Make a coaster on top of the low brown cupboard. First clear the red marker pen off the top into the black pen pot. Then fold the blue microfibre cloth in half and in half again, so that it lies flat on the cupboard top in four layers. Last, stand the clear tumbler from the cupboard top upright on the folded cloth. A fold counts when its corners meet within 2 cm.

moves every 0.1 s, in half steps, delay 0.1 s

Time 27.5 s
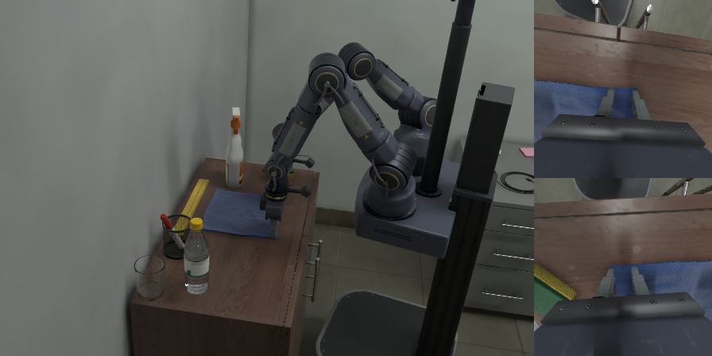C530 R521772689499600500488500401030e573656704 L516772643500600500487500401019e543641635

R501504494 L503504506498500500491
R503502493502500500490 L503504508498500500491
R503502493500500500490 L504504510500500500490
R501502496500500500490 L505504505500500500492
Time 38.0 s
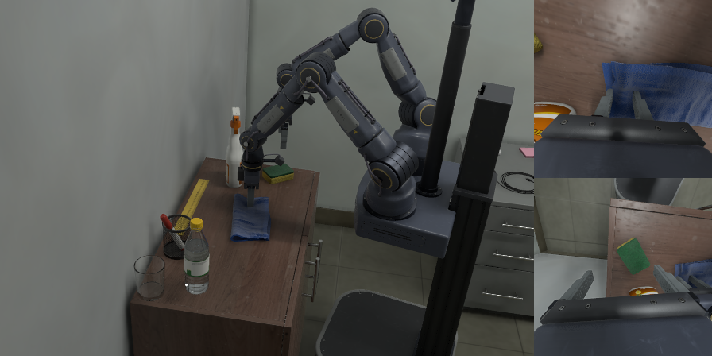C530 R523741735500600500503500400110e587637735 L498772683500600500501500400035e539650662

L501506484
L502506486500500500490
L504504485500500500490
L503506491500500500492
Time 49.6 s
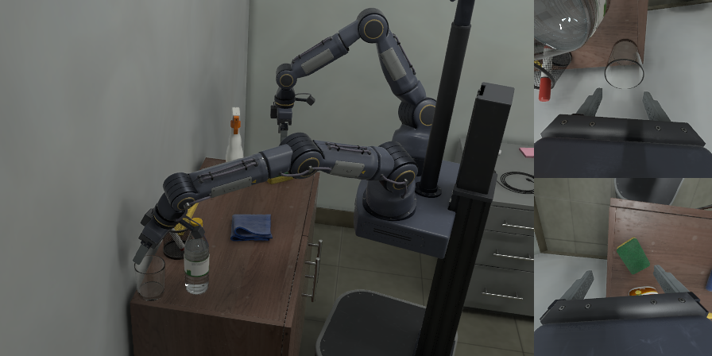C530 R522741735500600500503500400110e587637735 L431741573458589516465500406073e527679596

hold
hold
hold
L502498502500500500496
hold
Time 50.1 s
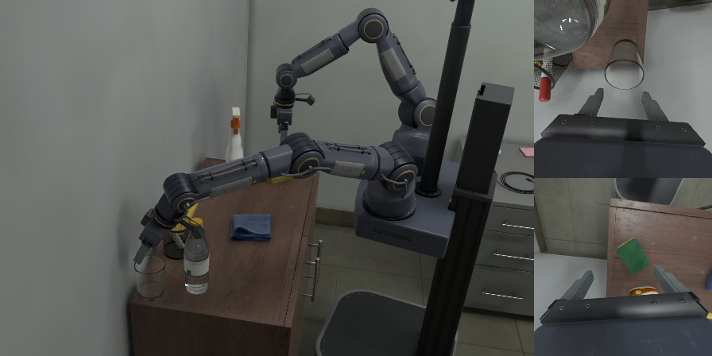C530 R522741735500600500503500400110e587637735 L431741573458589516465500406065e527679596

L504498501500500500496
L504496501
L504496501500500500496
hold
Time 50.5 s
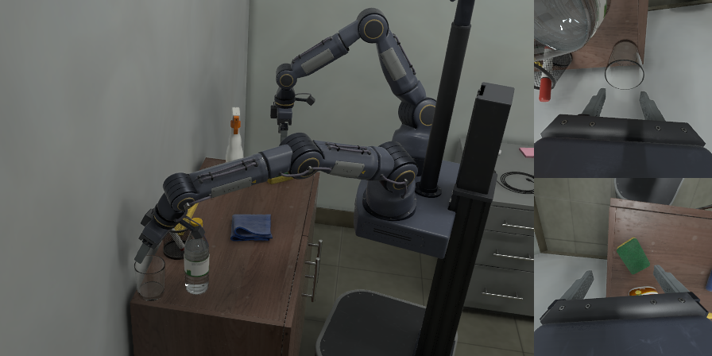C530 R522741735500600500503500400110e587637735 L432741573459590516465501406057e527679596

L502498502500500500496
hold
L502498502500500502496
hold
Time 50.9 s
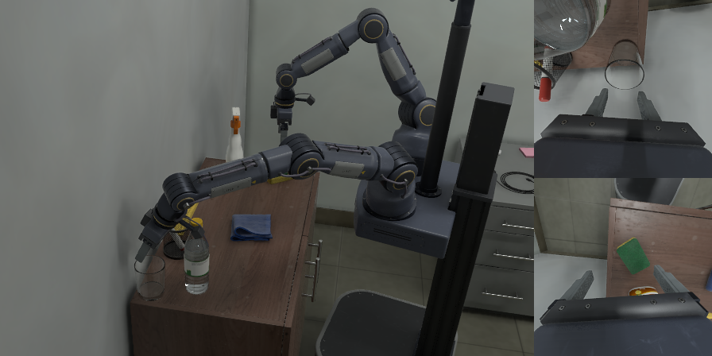C530 R522741735500600500503500400110e587637735 L431741573458589516465500406049e527679596

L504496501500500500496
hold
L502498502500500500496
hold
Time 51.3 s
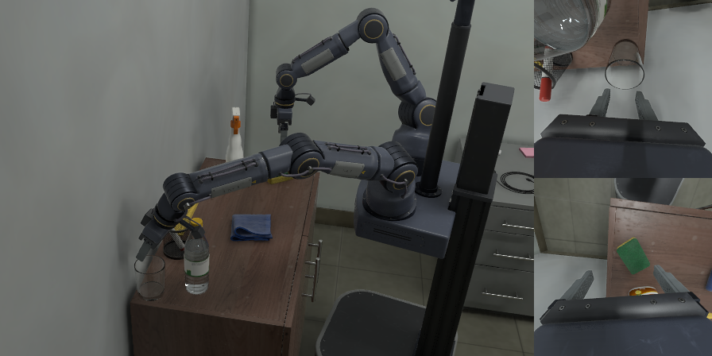C530 R522741735500600500503500400110e587637735 L431741573458589516465501406041e527679596

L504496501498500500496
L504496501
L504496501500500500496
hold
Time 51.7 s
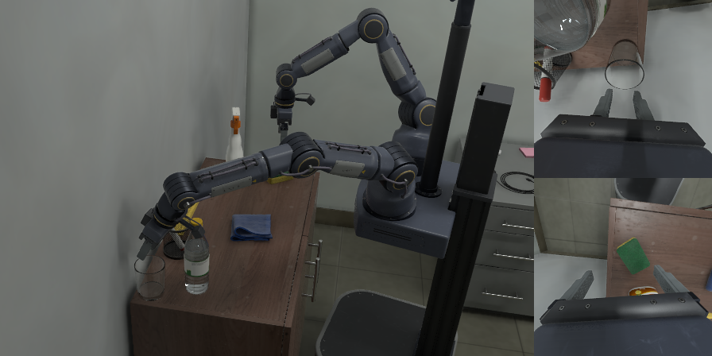C530 R522741735500600500503500400110e587637735 L432741573459590516465500406033e527679596

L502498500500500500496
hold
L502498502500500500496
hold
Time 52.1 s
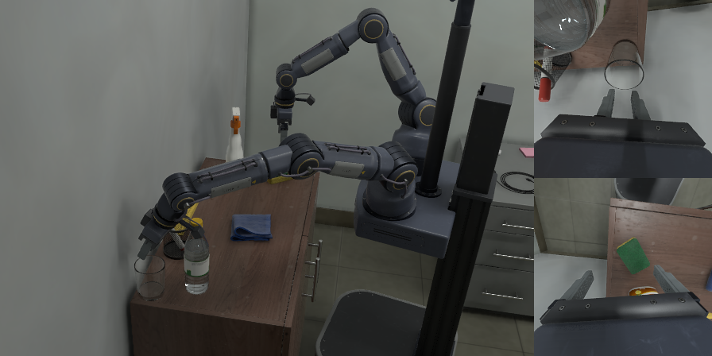C530 R522741735500600500503500400110e587637735 L431741573459590516465500406025e527680596

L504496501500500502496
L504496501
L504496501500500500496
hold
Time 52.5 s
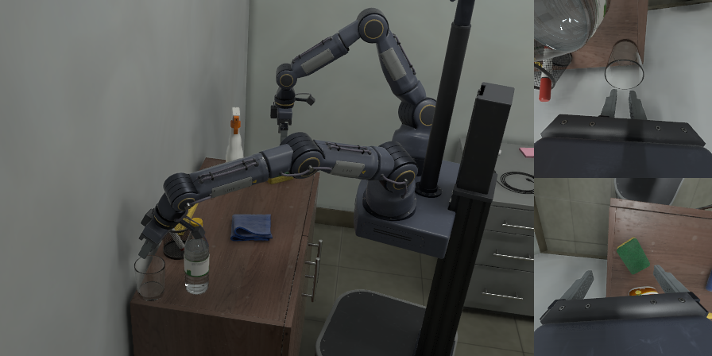C530 R522741735500600500503500400110e587637735 L432741573458589516465500406017e527679596

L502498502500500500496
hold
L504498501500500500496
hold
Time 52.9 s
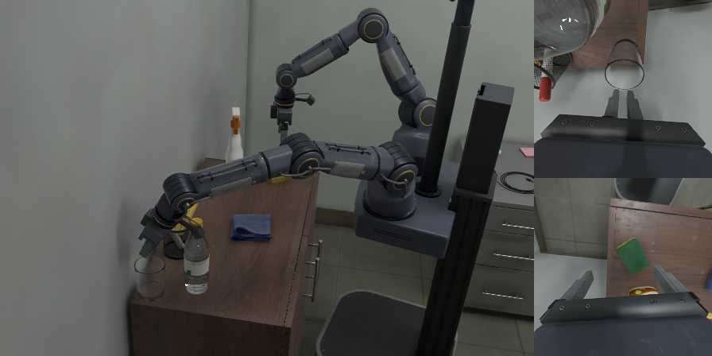C530 R522741735500600500503500400110e587637735 L432741573458590516465501406008e527679596

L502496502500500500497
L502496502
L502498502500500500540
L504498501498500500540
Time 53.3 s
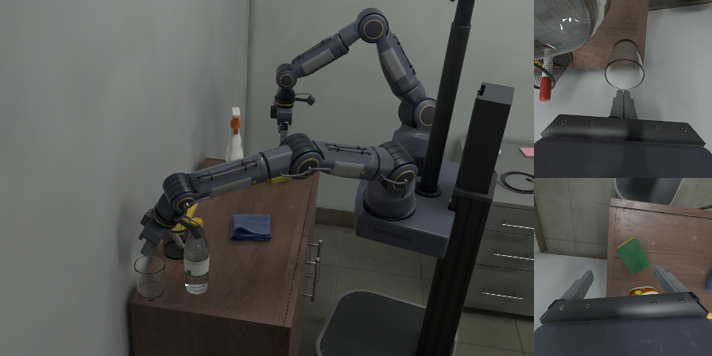C530 R522741735500600500503500400110e587637735 L431741573459590516465501406001e527680596

L504500501498500500540
L502498502500500500540
L502500502500500500540
L502500502500500500540
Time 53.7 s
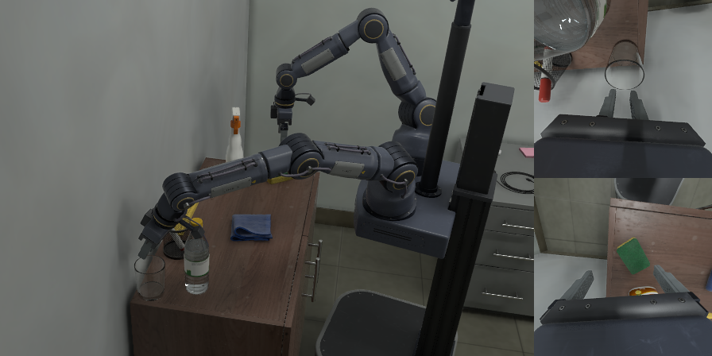C530 R522741735500600500503500400110e587637735 L431742573459590516465500406046e527680597

L504500501500500500540
L504500501500500500540
L502498502500500500528
hold
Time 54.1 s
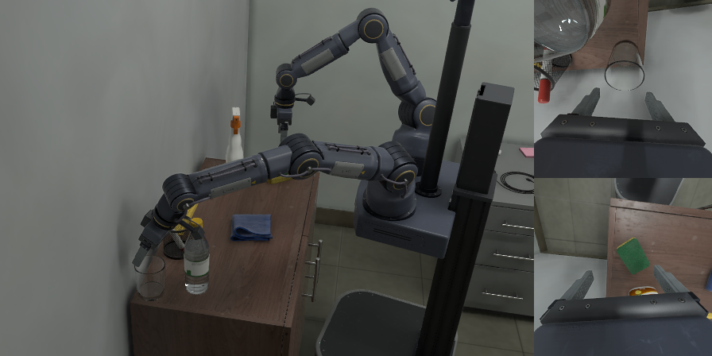C530 R522741735500600500503500400110e587637735 L431742573459590516465500406096e527680596

hold
hold
L504506501
L504516501
L504528501
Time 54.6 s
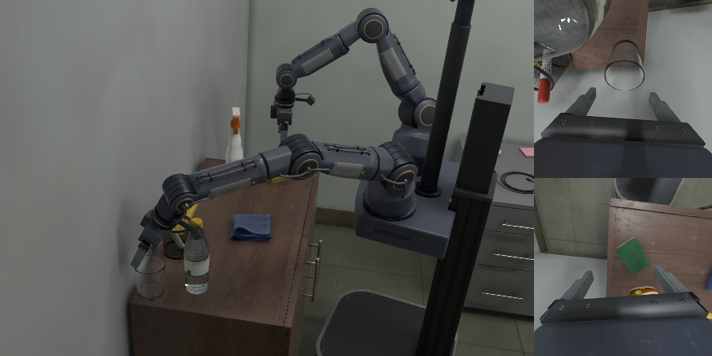C530 R522741735500600500503500400110e587637735 L431744573459590516465500406096e527681596

L504540501
L502546502
L502544502
L502532502
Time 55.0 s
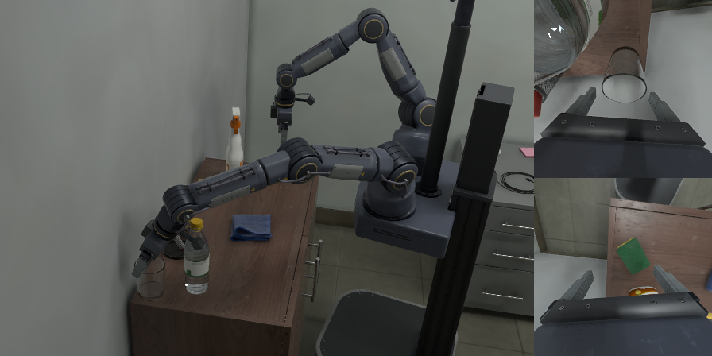C530 R522741735500600500503500400110e587637735 L431754573459590516465500406096e526684596

L504520501498500500500
hold
hold
L502496502
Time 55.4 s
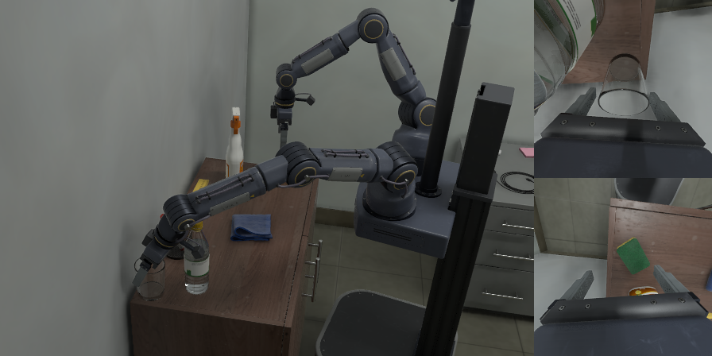C530 R522741735500600500503500400110e587637735 L432757573459590515465500406096e526685596

L502498502500500500493
hold
L504496501
hold
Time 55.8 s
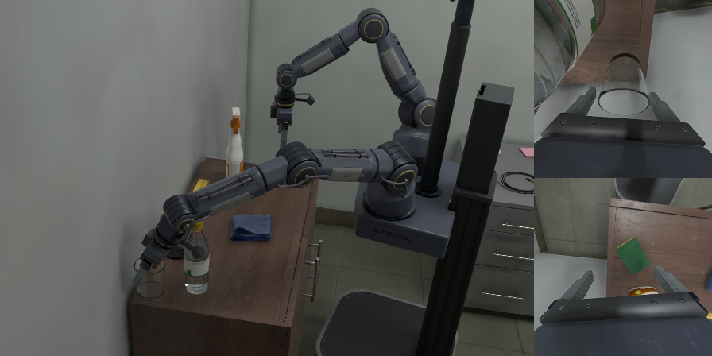C530 R522741735500600500503500400110e587637735 L432757573459590515465500406096e526685596

hold
L502496500500500502493
hold
L502498502500500500493
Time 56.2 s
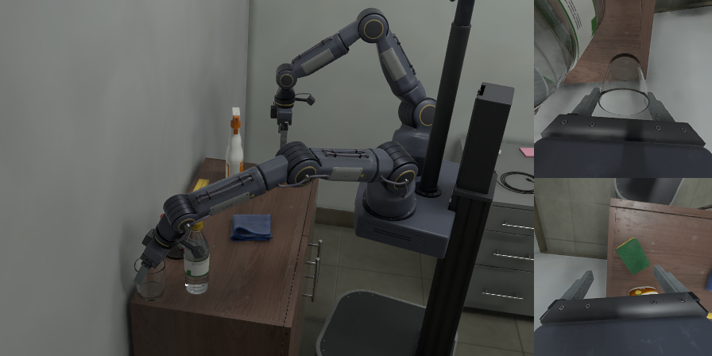C530 R522741735500600500503500400110e587637735 L432757573459590515465500406082e526685595

hold
L502498502500500500493
hold
hold
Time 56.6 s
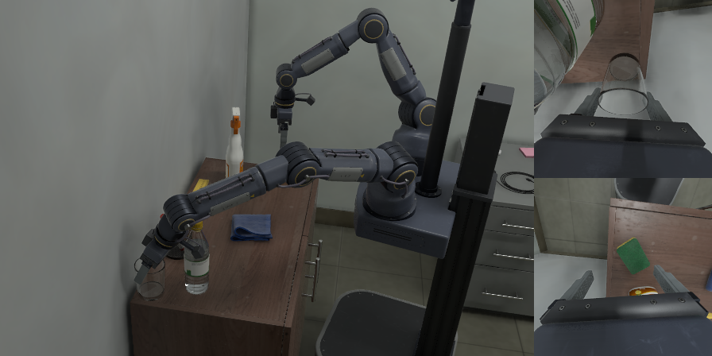C530 R522741735500600500503500400110e587637735 L432757573459590515465500406077e526685595

L502498502500500500504
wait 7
L503492504
L503482504
L502464502
L504450499
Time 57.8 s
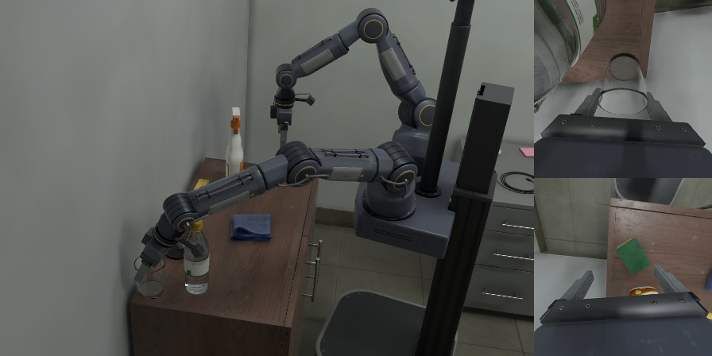C530 R522741735500600500503500400110e587637735 L431752573459590515465500406077e526684596

L504446499
L504450501
L502460502
L504474501
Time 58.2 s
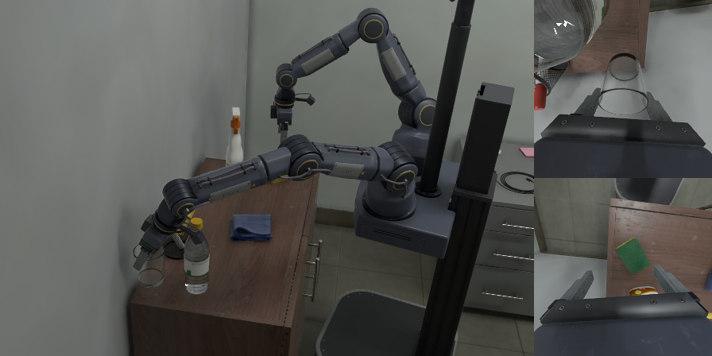C530 R522741735500600500503500400110e587637735 L432744573459590515465500406077e527680596

L504484499
hold
hold
hold
L505484505
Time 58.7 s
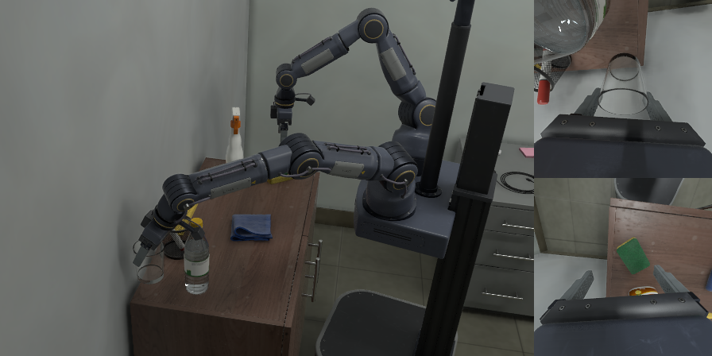C530 R522741735500600500503500400110e587637735 L432743573459590515465500406077e527680596

L508468511
L514446522
L522434535
L533432554
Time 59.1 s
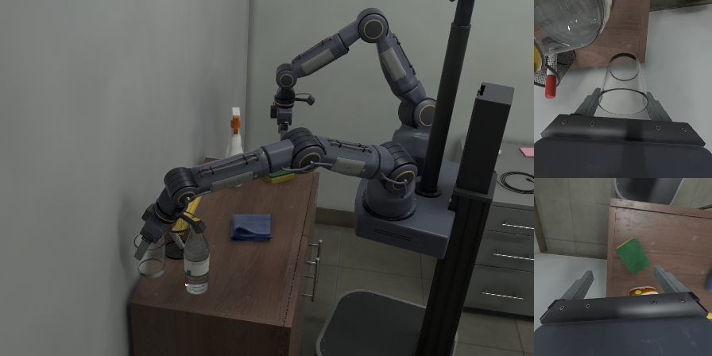C530 R522741735500600500503500400110e587637735 L434733577459590515465500406077e530670599

L545448566
L556460576
L563472579
L569484578
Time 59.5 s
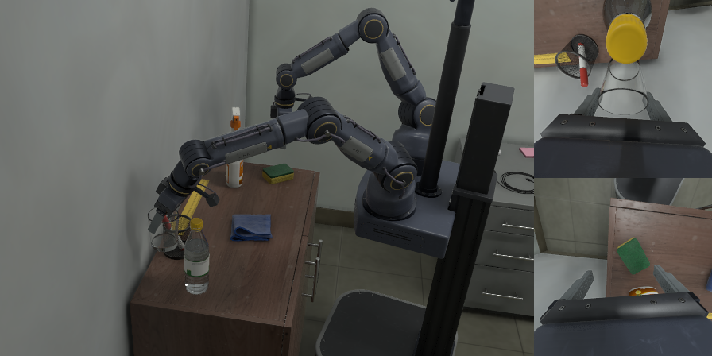C530 R522741735500600500503500400110e587637735 L444725593458590515465499406077e542650604

L573494576
L575500577
L577504579
L575512575
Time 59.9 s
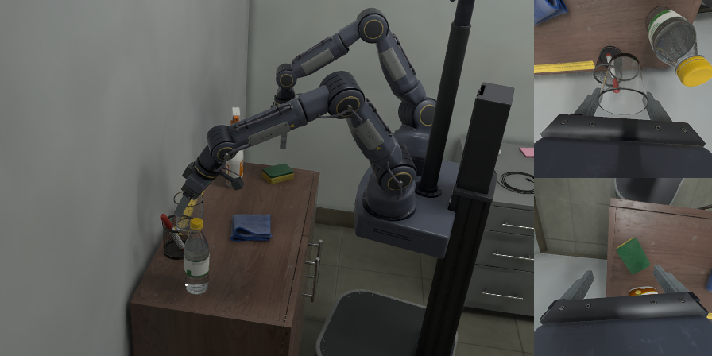C530 R522741735500600500503500400110e587637735 L460725609458590515465499406077e555638609

L574522573
L572526572
L572528572
L570528572
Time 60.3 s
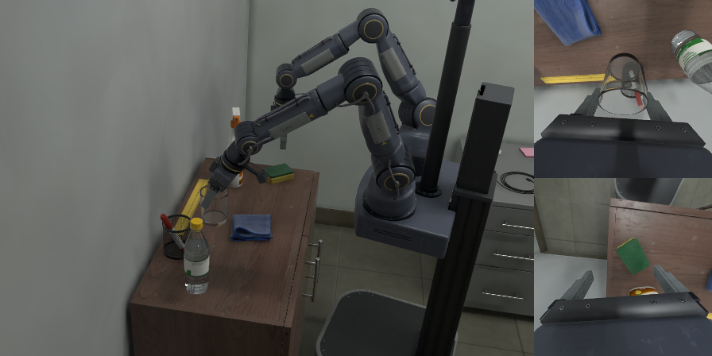C530 R522741735500600500503500400110e587637735 L475731625458590515465500406077e563633612

L570528572
L572528574
L570530570
L558536560
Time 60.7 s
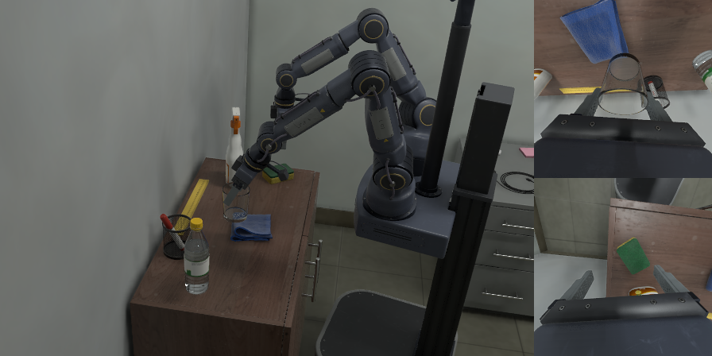C530 R522741735500600500503500400110e587637735 L488737638459590515465500406077e567630615

L543544544
L526546524
L511546508
L504536501
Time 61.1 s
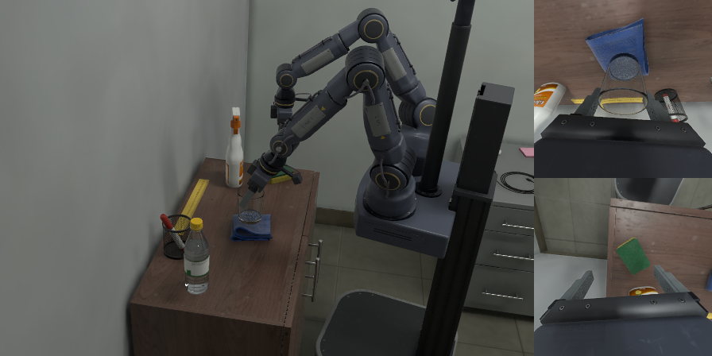C530 R522741735500600500503500400110e587637735 L495747646459590515465500406077e561631621

L502524500
L504512499
L504506499
hold
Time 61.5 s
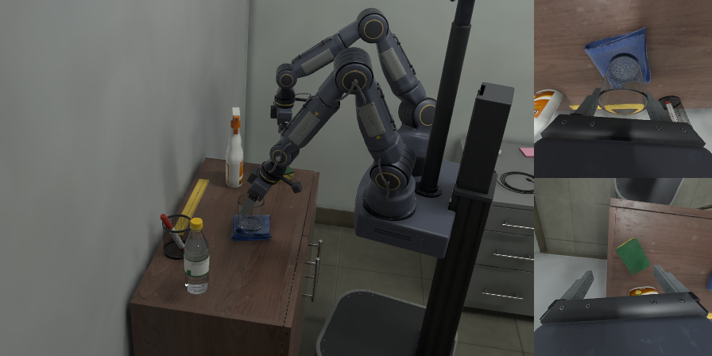C530 R522741735500600500503500400110e587637735 L495752646459590515465500406077e558633623

hold
L502500502
hold
L502496500
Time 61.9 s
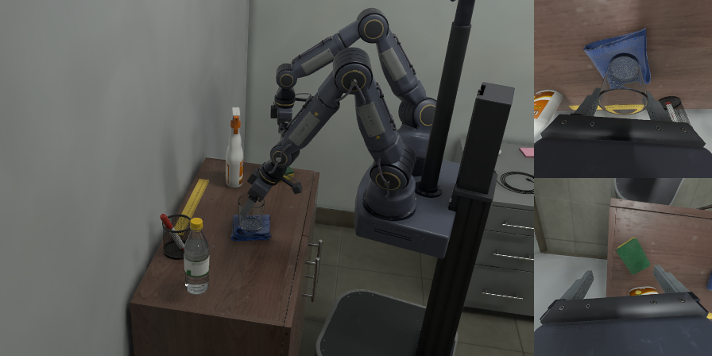C530 R522741735500600500503500400110e587637735 L495753646459590515465500406077e557633623

hold
hold
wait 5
L502496500500500500533
L502500500
